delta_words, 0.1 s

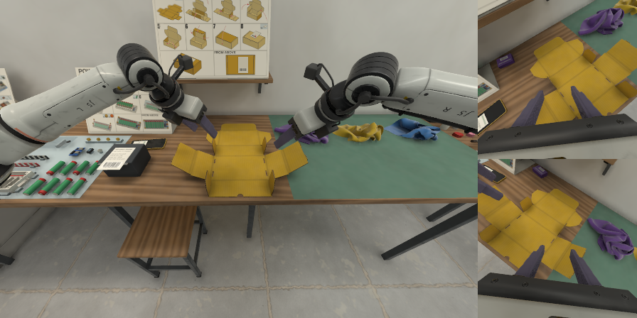R 153 296 407, -22 83 52, 88 -6 48, 66. L -117 293 455, 24 84 50, 89 2 -46, 70. Base. Head 0 43. Camera 457, 0 68 73, 100 0 0

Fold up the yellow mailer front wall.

R left 19 down 7 near 28 tipaway 3 ccw 15 tipright 5 L right 37 down 13 away 6 tipaway 3 cw 16 tipleft 3 close 40 B500500500
